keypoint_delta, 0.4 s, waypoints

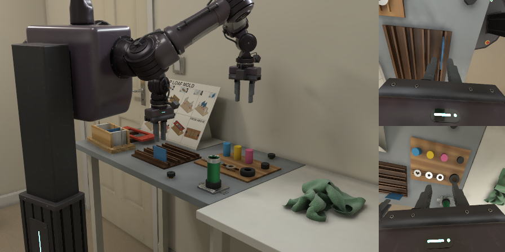R 204 298 1536, 0 100 0, 85 0 -53, 43. L -115 457 1562, 0 100 0, -74 0 -67, 22. Base. Camera 570, 0 25 97, 100 0 0

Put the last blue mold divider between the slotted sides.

R501500501 L498554502500499497500499497 B500500500
